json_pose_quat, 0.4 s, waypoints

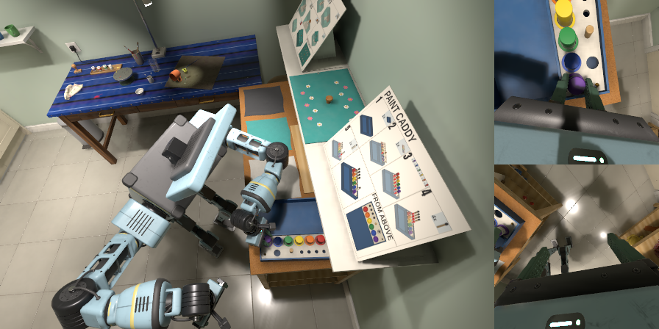R 469 -334 233, 0 0 -100, 0 -100 0, 110. L 506 -38 82, 40 9 -91, 16 -99 -3, 29. Base. Camera 672 -261 1127, -35 41 -84, 87 48 -12
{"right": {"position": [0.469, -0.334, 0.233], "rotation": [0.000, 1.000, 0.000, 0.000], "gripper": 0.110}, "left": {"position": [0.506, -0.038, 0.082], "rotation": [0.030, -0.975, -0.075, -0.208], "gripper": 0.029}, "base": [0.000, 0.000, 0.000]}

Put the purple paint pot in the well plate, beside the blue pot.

{"left": {"position": [0.505, -0.039, 0.074], "rotation": [0.030, -0.975, -0.074, -0.208], "gripper": 0.022}}
